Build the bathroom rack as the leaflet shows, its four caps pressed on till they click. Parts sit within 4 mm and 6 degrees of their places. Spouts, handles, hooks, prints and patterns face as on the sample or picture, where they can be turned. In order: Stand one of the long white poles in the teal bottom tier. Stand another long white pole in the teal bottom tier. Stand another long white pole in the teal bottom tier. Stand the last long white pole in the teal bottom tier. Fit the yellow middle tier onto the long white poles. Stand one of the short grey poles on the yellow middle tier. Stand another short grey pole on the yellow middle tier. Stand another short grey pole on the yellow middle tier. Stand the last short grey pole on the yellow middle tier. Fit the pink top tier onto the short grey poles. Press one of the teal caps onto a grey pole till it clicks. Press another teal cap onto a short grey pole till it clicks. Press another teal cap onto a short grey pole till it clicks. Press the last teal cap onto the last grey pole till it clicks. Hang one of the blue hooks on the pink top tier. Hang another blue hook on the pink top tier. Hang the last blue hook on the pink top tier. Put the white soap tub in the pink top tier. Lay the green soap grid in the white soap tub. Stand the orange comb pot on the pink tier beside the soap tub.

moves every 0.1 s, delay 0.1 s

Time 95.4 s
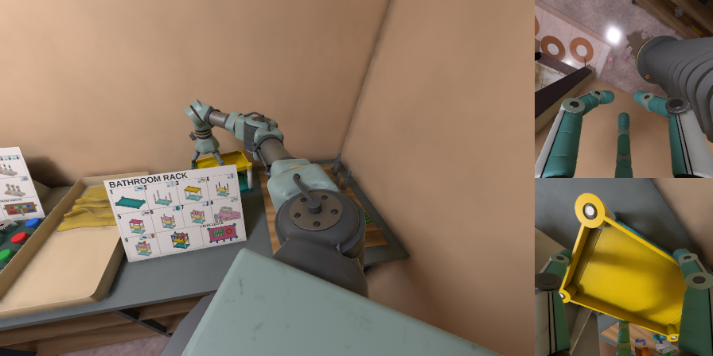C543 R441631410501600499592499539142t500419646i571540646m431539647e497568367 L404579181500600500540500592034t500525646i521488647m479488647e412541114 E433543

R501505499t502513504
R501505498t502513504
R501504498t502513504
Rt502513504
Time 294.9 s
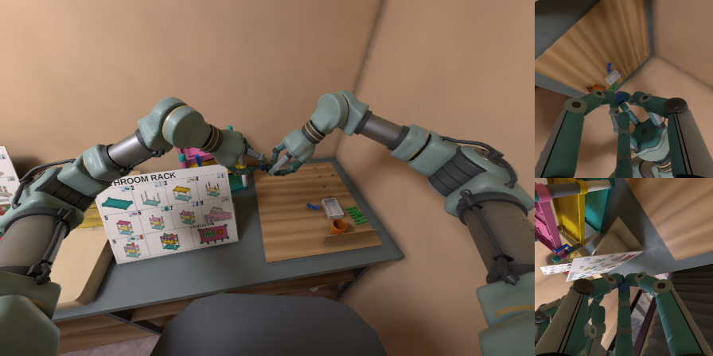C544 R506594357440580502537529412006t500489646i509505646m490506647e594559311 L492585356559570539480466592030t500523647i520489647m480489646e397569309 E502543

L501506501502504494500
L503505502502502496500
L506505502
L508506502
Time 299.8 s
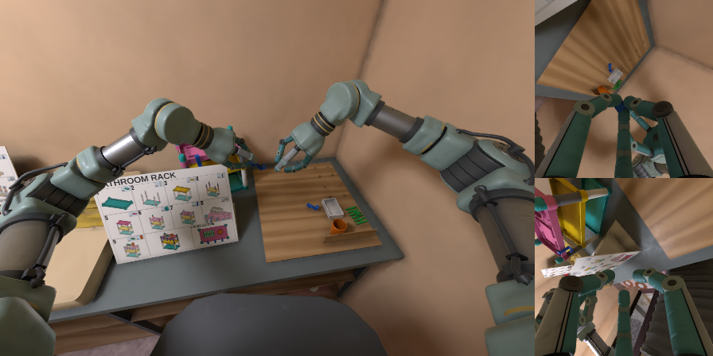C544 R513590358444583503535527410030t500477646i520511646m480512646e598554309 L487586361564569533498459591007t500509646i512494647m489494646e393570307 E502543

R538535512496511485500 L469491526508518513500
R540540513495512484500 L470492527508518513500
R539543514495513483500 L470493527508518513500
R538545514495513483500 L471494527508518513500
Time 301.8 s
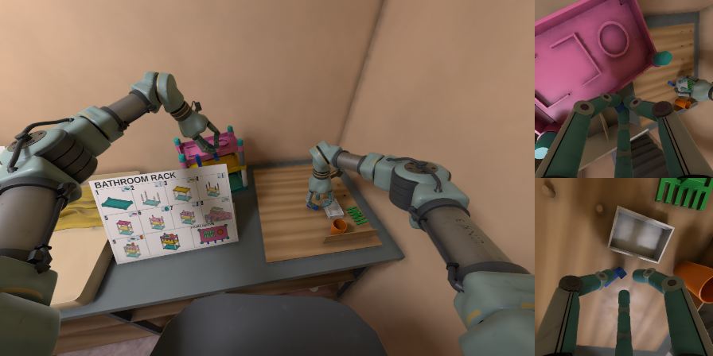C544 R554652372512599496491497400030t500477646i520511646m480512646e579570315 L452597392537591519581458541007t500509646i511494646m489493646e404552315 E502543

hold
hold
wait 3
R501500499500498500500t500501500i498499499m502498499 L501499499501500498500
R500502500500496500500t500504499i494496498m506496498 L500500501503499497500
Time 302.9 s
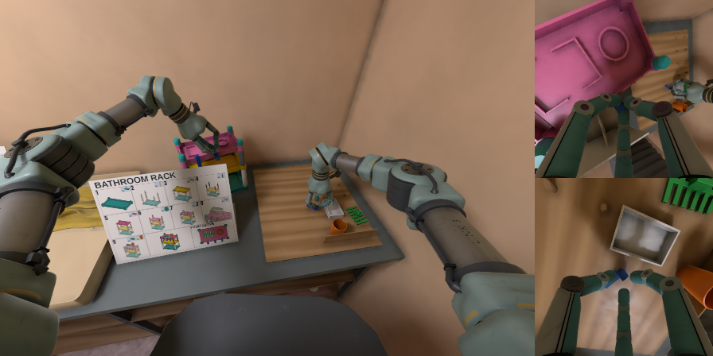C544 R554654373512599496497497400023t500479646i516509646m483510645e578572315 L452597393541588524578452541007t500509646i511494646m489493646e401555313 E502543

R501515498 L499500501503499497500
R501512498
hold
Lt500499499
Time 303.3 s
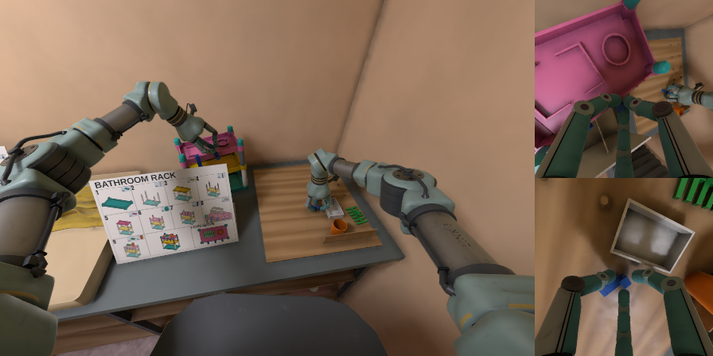C544 R554660373512599496498497400028t500478647i519511646m481511646e576576315 L451598395544585528575448540007t500509646i511494646m489493646e400557312 E502543

hold
hold
hold
L502498499501500503500
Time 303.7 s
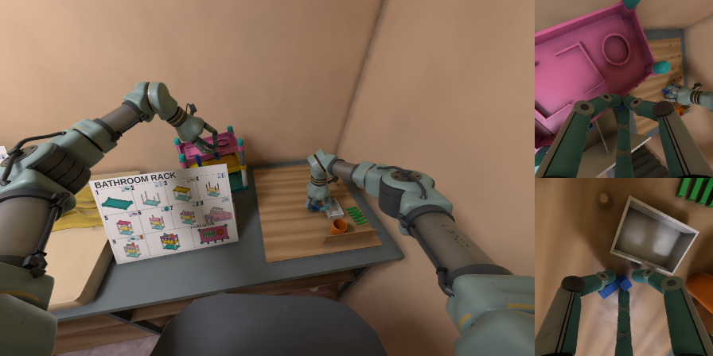C544 R554661373512599497498497400028t500478647i519511646m481511646e575576315 L451598395545585528575447540007t500509646i511494646m489493646e399557312 E502543

L502497499503500505500
L502498499
L500500499
L500504499500500501500
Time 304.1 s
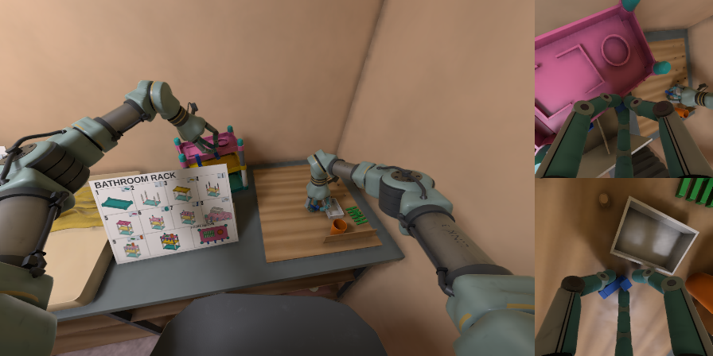C544 R554661373512599497498497400028t500478647i519511646m481511646e575576315 L451598395541586530577450539007t500509646i511494646m489494646e399556312 E502543

L500506499
L501507498
L501507498i489502495
L500506497m510501496
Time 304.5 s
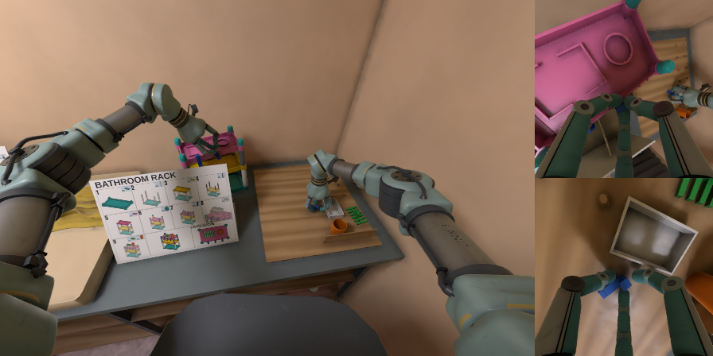C544 R554660373512599497498497400028t500478647i519511646m481511646e575576315 L451599395540586530578450539007t500509646i511495646m489495646e400557313 E502543

L499506497
L500505498498500504500
L501506499495500509500
L503506499493500513500
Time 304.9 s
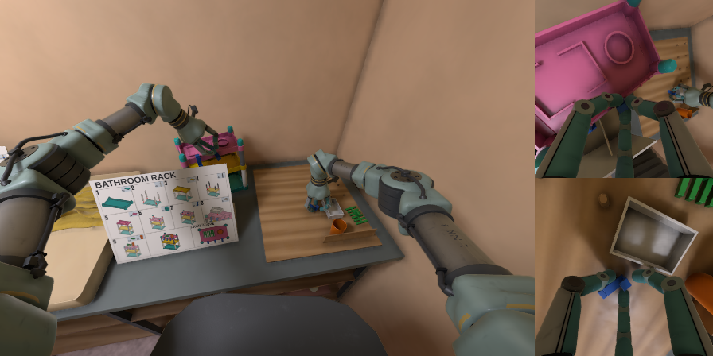C544 R554660373512599497498497400028t500478647i519511646m481511646e575576315 L451600395537588529579453539007t500510646i511496645m489496645e401556313 E502543

L504507499492500514500
L504506499494500510500
hold
Lt500497499
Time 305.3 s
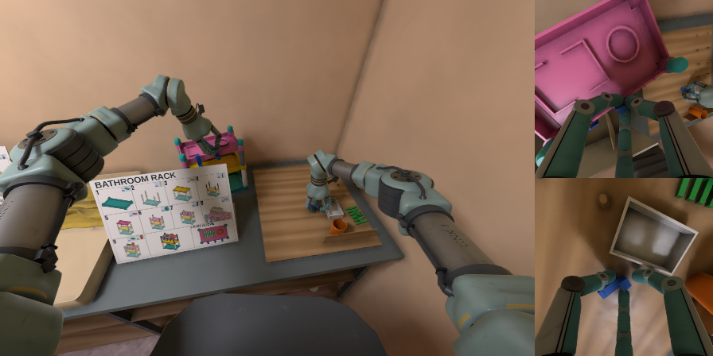C544 R554661373512599497498497400028t500478647i519511646m481511646e575576315 L451601395526594523584466542006t500510646i511496645m489496645e407552317 E502543

hold
hold
L501502499497500502500i489499497
L501499499495501503500
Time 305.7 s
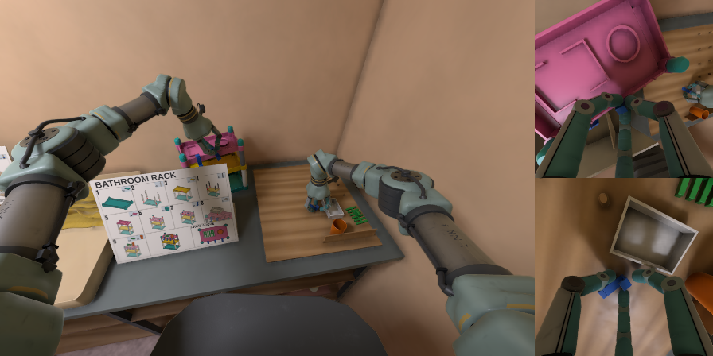C544 R554660373512599497498497400028t500478647i519511646m481511646e575576315 L451601395526594523584467542006t500510646i511496645m489496645e408551317 E502543

L501497499493501504500
L502495499493501504500t500497499
L502496500493501504500m510500496
L501498500495501503500
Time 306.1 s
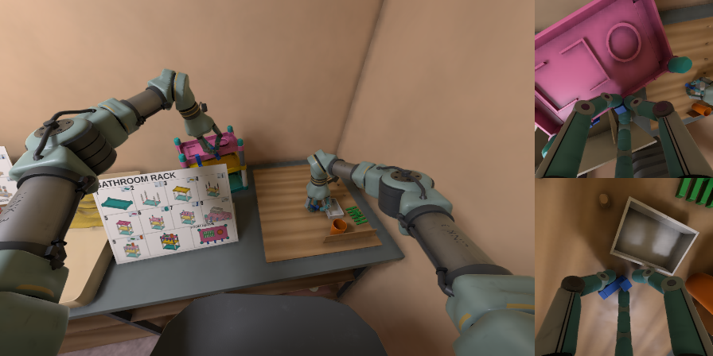C544 R554661373512599497498497400028t500478647i519511646m481511646e575576315 L451600395522596515586474543007t500509646i511495646m489495646e413548319 E502543

L501499500497501502500
L501500498498500502500
L501499498499500501500
hold
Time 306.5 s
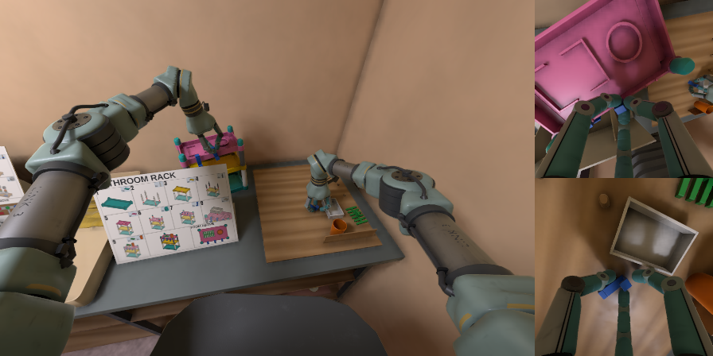C544 R554660373512599497498497400028t500478647i519511646m481511646e575576315 L451600396519598510587478544007t500509646i511494647m489494646e420547321 E502543

hold
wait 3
L500499496
L499499496
hold
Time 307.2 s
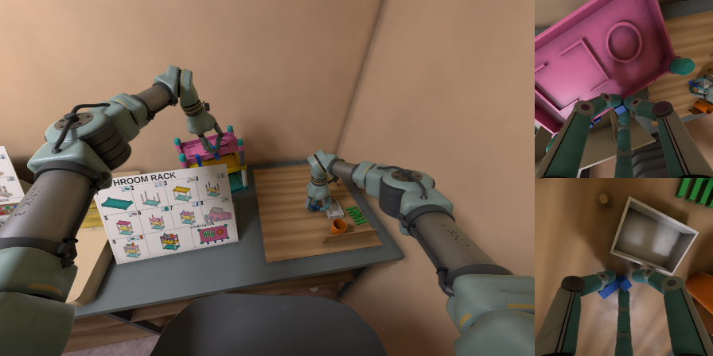C544 R554661373512599497498497400028t500478647i519511646m481511646e575576315 L451600396519598510587478544007t500509646i511494647m489494646e421546321 E502543

Li489502495
hold
hold
L500499497502498498500
L500499497504496495500
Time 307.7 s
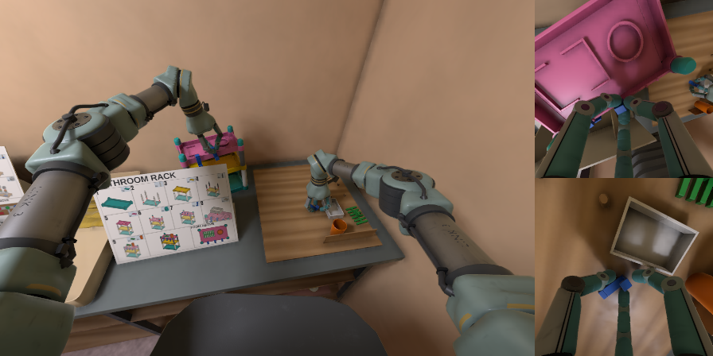C544 R554661373512599497498497400028t500478647i519511646m481511646e575576315 L451600396519598510587478544007t500509646i511494647m489494646e420547321 E502543

L499500497504497495500
L499501497503498496500
L500502497
R501499498 L501502497
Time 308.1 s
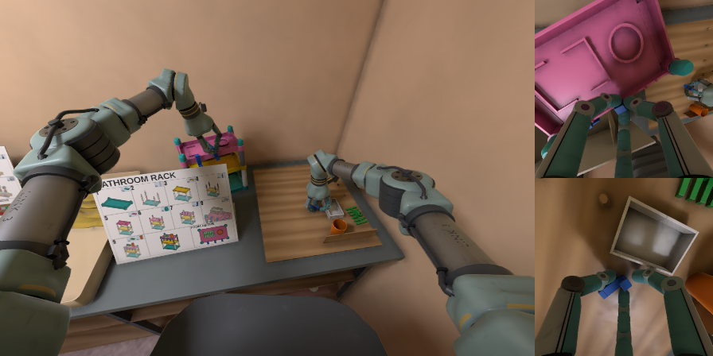C544 R554660373512599497498497400028t500478647i519511646m481511646e575576315 L451600396523596515585472546007t500509646i511494647m489494646e415548319 E502543

L501501498500500499500
L501500498
hold
hold
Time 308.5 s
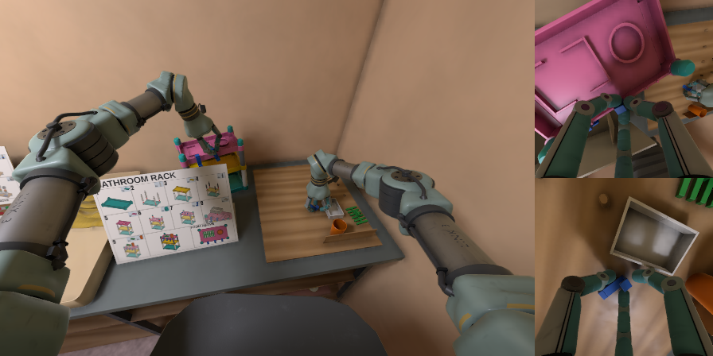C544 R554661373512599497498497400028t500478647i519511646m481511646e575576315 L451601396525596515584471546007t500509646i511494647m489494646e414549319 E502543

hold
Lt500503500i493501497m506501498
Lt500502499
Lt500505501
Lt500506502m507501497
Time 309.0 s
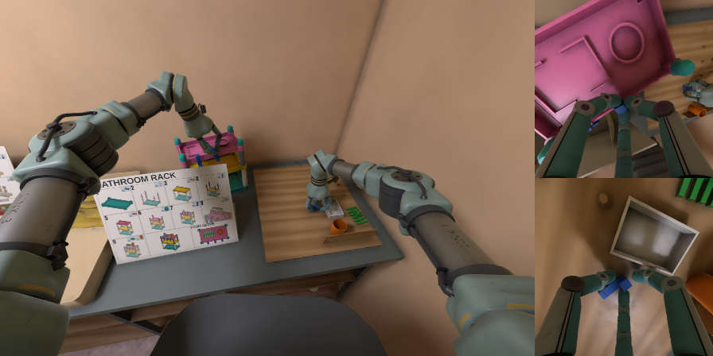C544 R554661373512599497498497400028t500478647i519511646m481511646e575576315 L451601396525596515584471546008t500510646i511494647m488494647e414549319 E502543

Lt500506502i494501497
Lt500506502i496501498m505501498
Lt500506502
Lt500506501
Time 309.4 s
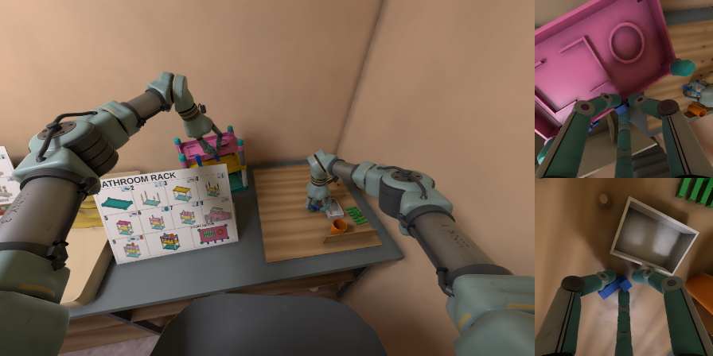C544 R554661373512599497498497400028t500478647i519511646m481511646e575576315 L451601396525596515584471546013t500517648i511494646m488494647e414549319 E502543

hold
hold
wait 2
L501499498500500499500
L501500498500501498500
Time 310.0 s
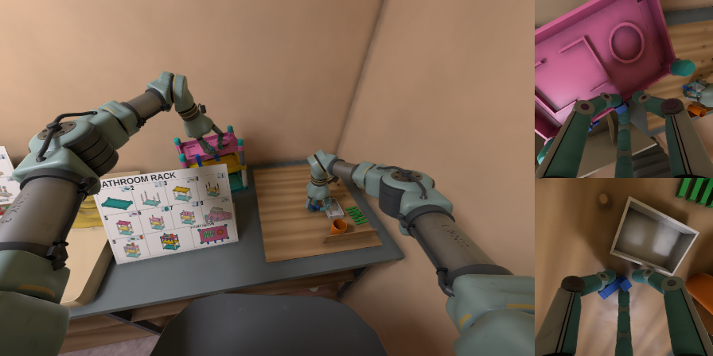C544 R554661373512599497498497400028t500478647i519511646m481511646e575576315 L451601396525596515584471546017t500523649i512494647m488494647e414549319 E502543

L501501498500501497500
L501502498
L500502498
L500501498
